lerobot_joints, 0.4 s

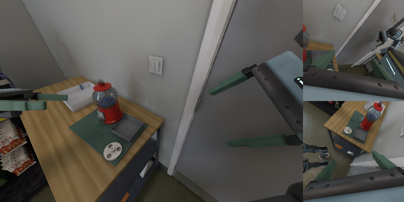R joints 43 131 14 142 -29 42 -50, 309 -194 1215, 38 50 -78, 92 -11 38, 110. L joints 60 53 -7 109 -54 76 -14, 447 237 1193, 12 -96 -24, -88 -21 42, 110. Torso joints 446. Base. Head -8 38. Camera 176 -13 1373, 78 -11 -61, -14 -99 0
{"right_j1.pos": 43.1, "right_j2.pos": 131.1, "right_j3.pos": 13.7, "right_j4.pos": 141.6, "right_j5.pos": -29.2, "right_j6.pos": 42.3, "right_j7.pos": -50.0, "right_grip.pos": 100, "left_j1.pos": 60.5, "left_j2.pos": 53.4, "left_j3.pos": -6.5, "left_j4.pos": 109.4, "left_j5.pos": -54.0, "left_j6.pos": 76.4, "left_j7.pos": -13.7, "left_grip.pos": 100, "t1.pos": 446.4, "forward.pos": 0.0, "left.pos": 0.0, "turn_left.pos": 0.0, "pan.pos": -8.2, "tilt.pos": 37.9}

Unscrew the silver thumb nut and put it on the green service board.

{"right_j1.pos": 42.9, "right_j2.pos": 131.2, "right_j3.pos": 13.9, "right_j4.pos": 141.6, "right_j5.pos": -29.2, "right_j6.pos": 42.2, "right_j7.pos": -50.0, "right_grip.pos": 100, "left_j1.pos": 60.4, "left_j2.pos": 53.4, "left_j3.pos": -6.4, "left_j4.pos": 109.3, "left_j5.pos": -53.9, "left_j6.pos": 76.4, "left_j7.pos": -13.8, "left_grip.pos": 100, "t1.pos": 446.4, "forward.pos": 7.9, "left.pos": 7.4, "turn_left.pos": -2.8, "pan.pos": -8.2, "tilt.pos": 37.9}
